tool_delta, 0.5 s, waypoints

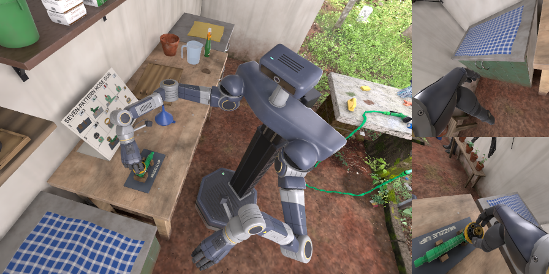R -216 845 440, 1 100 0, 37 0 -93, 35, tips 15 22 124, 24 72 126, 6 71 125, -10 41 66, -21 39 60. L 100 809 107, 0 100 0, 85 0 53, 96, tips 15 12 123, 21 -106 124, 4 -106 125, -13 -107 122, -28 -104 102. Base. Camera 982, 9 80 59, 99 -11 0

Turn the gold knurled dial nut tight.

R500500500501499410501t500500500i499500500m500500500r500500499l500501500 L499499501 B500500500
